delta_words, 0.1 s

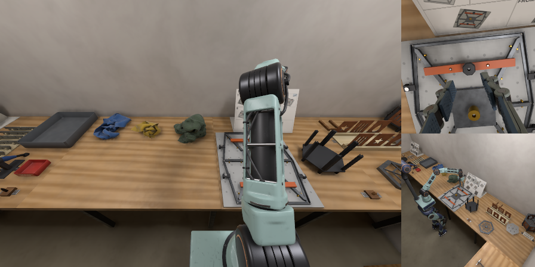R 329 488 604, -1 100 1, 99 1 15, 50. Base. Camera 1511, 0 69 73, 100 0 0

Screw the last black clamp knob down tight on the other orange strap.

R up 18 near 1 tipnear 1 ccw 2 B500500500
